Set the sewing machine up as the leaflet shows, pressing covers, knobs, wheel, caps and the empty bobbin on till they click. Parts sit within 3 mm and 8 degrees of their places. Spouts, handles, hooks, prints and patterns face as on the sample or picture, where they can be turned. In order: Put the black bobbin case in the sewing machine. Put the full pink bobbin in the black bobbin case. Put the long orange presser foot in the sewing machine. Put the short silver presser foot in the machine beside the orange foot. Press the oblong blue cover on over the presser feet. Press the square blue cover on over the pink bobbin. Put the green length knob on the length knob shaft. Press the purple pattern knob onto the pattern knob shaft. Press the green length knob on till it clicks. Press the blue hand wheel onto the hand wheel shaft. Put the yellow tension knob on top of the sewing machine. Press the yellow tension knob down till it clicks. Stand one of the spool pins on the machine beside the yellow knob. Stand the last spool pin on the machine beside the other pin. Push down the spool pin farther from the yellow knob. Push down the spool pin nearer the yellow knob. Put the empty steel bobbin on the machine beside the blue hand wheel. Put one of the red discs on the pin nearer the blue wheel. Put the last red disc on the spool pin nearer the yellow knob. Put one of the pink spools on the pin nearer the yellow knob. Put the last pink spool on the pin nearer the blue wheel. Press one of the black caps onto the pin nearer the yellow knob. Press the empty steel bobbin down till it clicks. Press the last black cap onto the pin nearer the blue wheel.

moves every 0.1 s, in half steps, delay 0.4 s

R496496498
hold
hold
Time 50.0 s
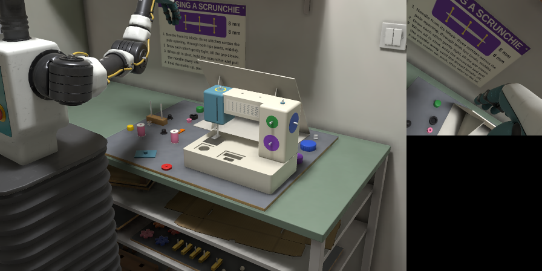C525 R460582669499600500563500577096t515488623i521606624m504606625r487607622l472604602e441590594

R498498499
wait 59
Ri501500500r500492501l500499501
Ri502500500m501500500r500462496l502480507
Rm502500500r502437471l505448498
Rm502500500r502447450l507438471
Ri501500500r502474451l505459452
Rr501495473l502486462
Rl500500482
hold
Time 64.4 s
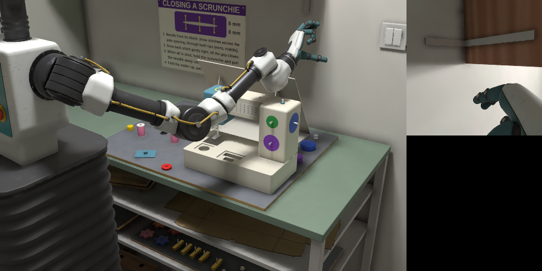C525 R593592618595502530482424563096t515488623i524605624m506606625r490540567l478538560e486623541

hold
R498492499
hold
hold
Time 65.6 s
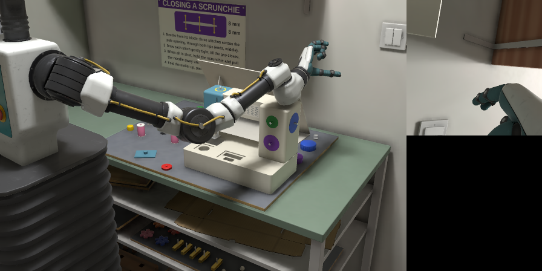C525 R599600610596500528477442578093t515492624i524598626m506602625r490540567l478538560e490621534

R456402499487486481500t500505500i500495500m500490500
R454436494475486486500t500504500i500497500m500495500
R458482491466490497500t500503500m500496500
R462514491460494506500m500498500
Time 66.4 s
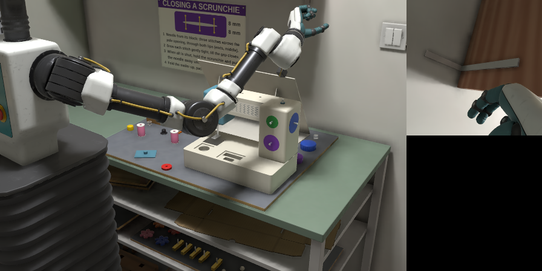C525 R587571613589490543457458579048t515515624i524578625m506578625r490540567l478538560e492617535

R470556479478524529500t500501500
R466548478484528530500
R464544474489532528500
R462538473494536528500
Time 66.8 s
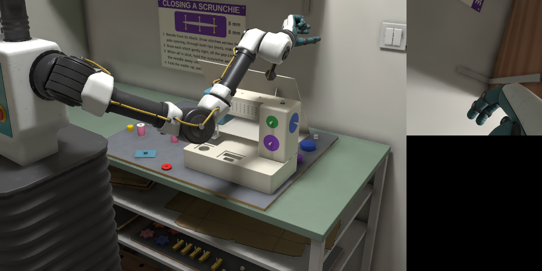C525 R582582611591512539466473590046t515516624i524576625m506577625r490540566l479539559e489622535

R460532472499538526500
R458526472502538525500
R455522473507538523500
R454518472510538522500
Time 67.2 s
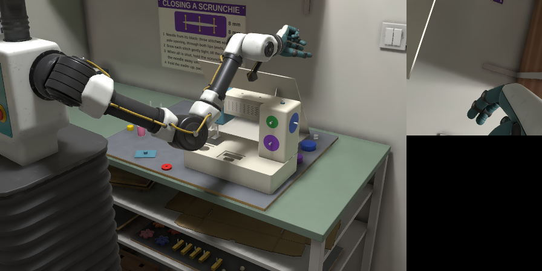C525 R576593606593532520487478597046t515516624i524577625m506577625r490540566l479539559e484628538

R451514473513538519500
R451510473514538518500
R448510474517538517500
R448506474519538516500
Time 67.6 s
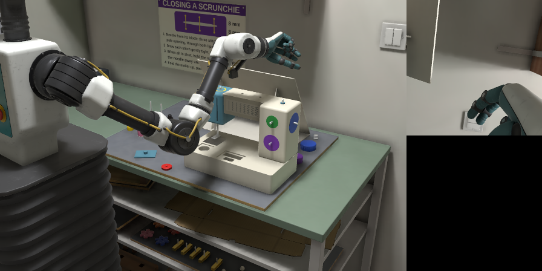C525 R568599599588547498515475596046t515516624i524577625m506577625r490540566l479539559e478634543

R446506475523536513500
R446504475523536513500
R446504475523536513500
R446502475524536511500
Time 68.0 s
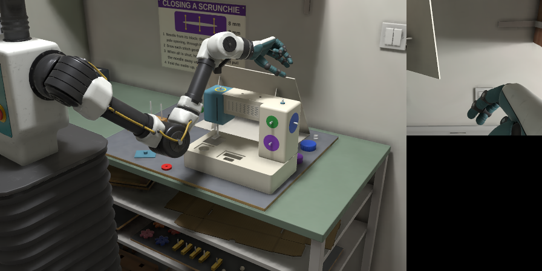C525 R558603593578560482544468584046t515516624i524577625m506577625r490540566l479539559e469639549

R443504476524536511500
R441504475524536509500
R441502475526536510500
R441502475527534508500
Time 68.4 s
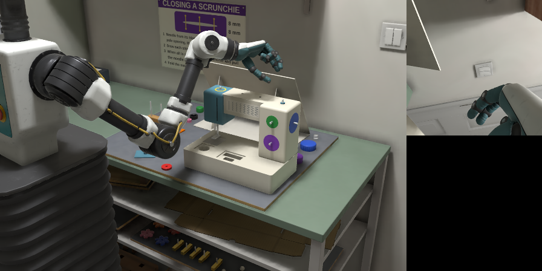C525 R547605588568569475564461566046t515516624i524577625m506577625r490540566l479539559e462641554

R442500477527534508500
R440502477527534508500
R442502477527534508500
R444502478525532507500
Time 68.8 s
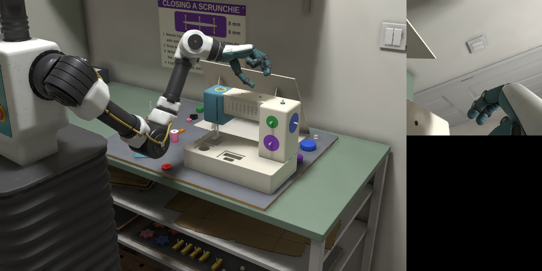C525 R538606584558576473578456545046t515516624i524577625m506577625r490540566l479539559e456643558

R453502482519526507500
R464500488514520504500
R479498492507510503500
R490498498504504502500
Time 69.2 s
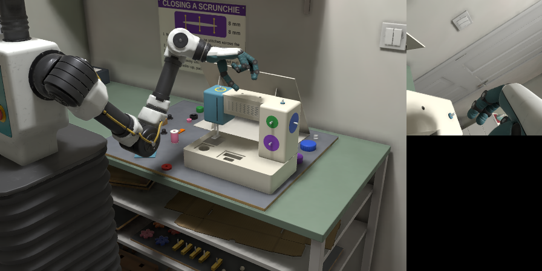C525 R527607579549584476587455518046t515516624i524577625m506577625r490540566l479539559e449643563

hold
hold
hold
hold
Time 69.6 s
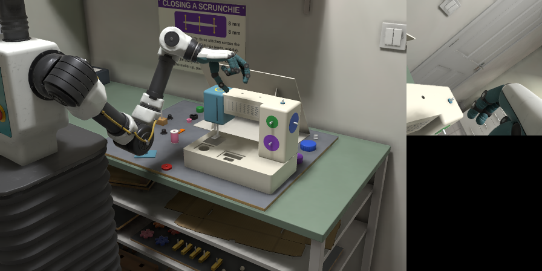C525 R521608577544587478590456505046t515516624i524577625m506577625r490540566l479539559e444643565

hold
R496494500
R495492502
hold
hold
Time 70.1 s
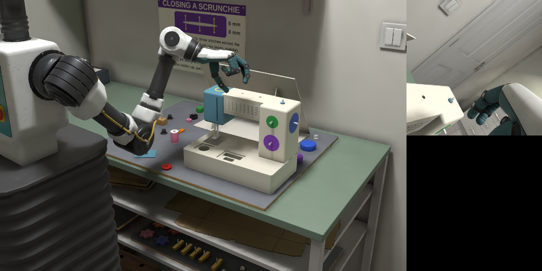C525 R521608577544587478590456504046t515516624i524577625m506577625r490540566l479539559e444643565

hold
hold
hold
B501503506
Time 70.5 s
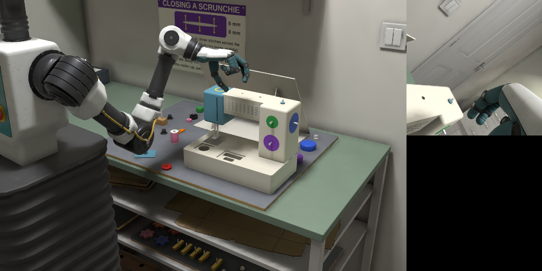C525 R521608578544587478590456505046t515516624i524577625m506577625r490540566l479539559e444643566

B504513520
B508526537
B510535549
B510536550
B508529541
B505515522
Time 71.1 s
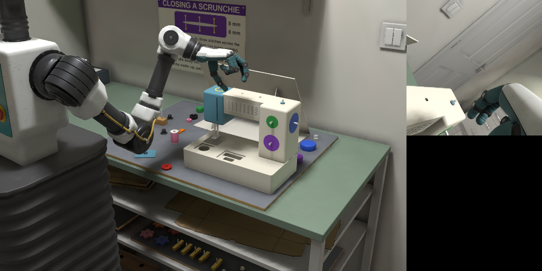C525 R520608581544587480590456506046t515516624i524577625m506577625r490540566l479539559e442643569

R509498480 B504509515
B507514524
B512525541
B515532551
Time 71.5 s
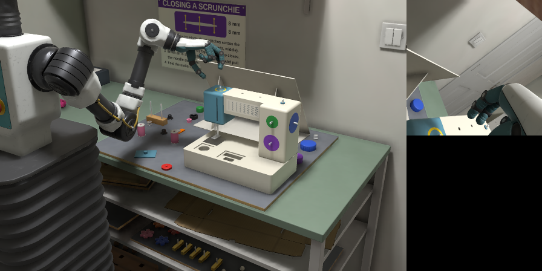C525 R502607614547587484588456519046t515516624i524577625m506577625r490540566l479539559e429643589

B516532549
B512523535
B506511517
hold
